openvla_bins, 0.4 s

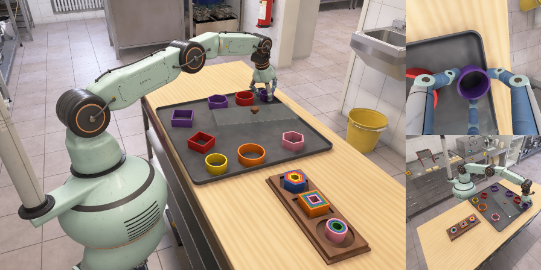R 279 -179 1458, 24 69 68, 91 8 -41, 54, tips 0 -36 146, 30 18 146, -30 18 146. Base. Camera 705, -1 -83 -56

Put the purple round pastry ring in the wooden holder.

129 100 93 128 131 130 71 128 128 128 128 128 128 128 128 128 128 128 128
